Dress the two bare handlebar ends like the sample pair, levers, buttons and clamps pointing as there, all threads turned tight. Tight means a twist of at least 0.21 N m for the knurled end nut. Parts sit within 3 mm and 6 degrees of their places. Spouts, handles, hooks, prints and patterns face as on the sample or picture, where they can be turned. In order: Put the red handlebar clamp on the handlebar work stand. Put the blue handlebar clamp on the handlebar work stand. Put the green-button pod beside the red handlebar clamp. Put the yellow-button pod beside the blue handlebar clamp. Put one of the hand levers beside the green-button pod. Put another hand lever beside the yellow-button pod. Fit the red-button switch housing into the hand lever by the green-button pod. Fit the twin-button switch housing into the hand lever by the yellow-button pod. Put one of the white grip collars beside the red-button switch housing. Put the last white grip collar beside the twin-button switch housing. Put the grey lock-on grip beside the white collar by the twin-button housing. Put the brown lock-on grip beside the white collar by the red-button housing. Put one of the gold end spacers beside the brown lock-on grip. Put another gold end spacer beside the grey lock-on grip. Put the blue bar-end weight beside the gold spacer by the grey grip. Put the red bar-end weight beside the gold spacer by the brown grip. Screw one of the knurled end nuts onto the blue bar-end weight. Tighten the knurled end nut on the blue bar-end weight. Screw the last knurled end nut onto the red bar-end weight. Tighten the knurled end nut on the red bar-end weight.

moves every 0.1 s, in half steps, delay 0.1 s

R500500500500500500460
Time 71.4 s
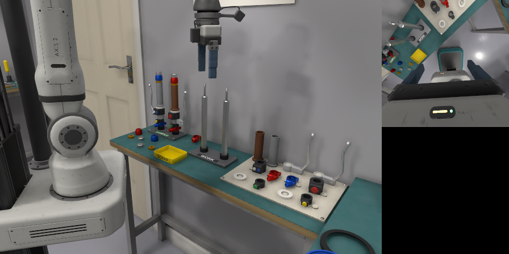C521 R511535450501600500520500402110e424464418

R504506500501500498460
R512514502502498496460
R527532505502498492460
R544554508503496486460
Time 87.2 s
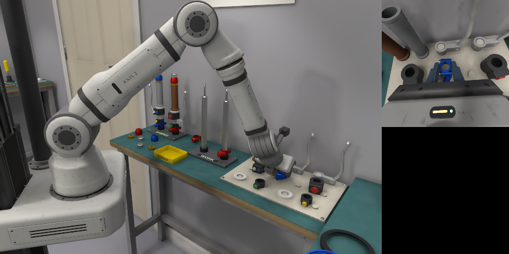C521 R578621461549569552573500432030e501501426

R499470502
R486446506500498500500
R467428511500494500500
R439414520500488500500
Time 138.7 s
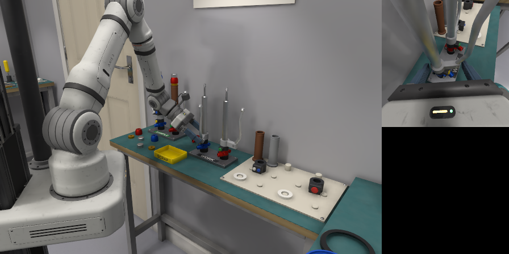C521 R512607506575562477471500404081e450488479

R471474507
R465466506500500500460
R469456495497498501460
R478450477495498502460
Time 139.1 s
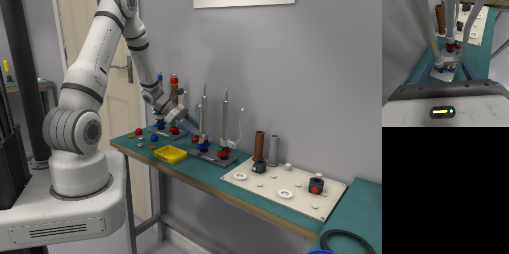C521 R505601507575562477471500404079e445485476

R489446465492498502460
R495446459492498502460
R504460463493498501468
R512478470495498502500
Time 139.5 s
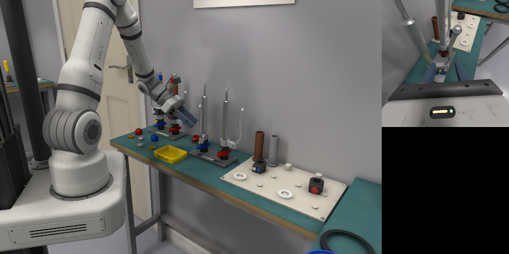C521 R503589499575562476473495404043e441477466

R525502479
R532518483
R529522488
R519516494
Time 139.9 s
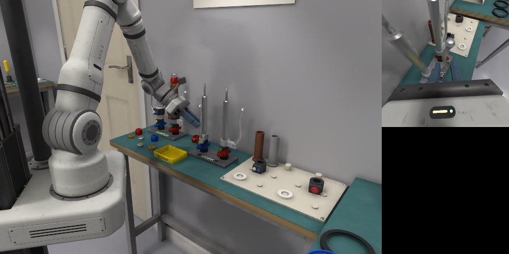C521 R508590495575562475474492404024e443476463

R508508498
hold
hold
hold
R500500500500500500484
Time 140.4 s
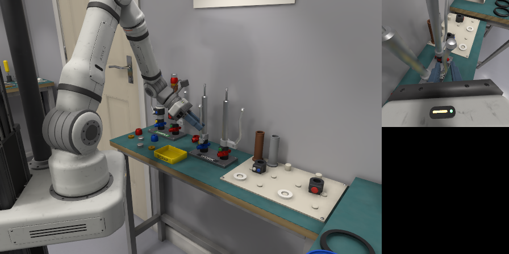C521 R510592494575562475474492404024e445477464

hold
hold
hold
hold
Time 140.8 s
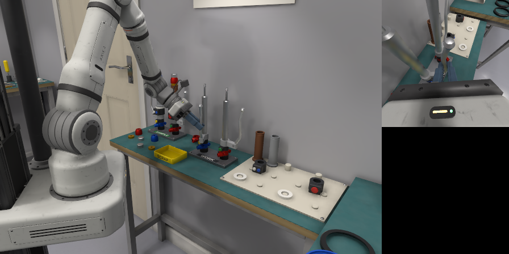C521 R510592494575562475474492404010e445477464

hold
R500498500500500500497
hold
hold
hold
R500500500
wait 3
R495494502
R488490505
R473490513503500504500
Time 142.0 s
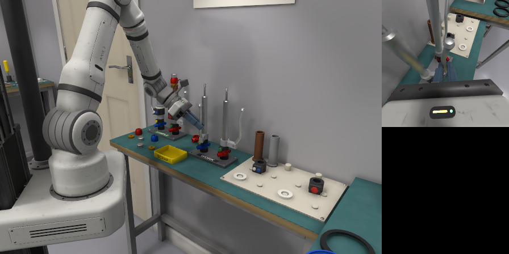C521 R510591495575562475474492404009e445477464

R463496523503500506500
R459496535506500506500
R462498545507500504506
R473498554510498503500
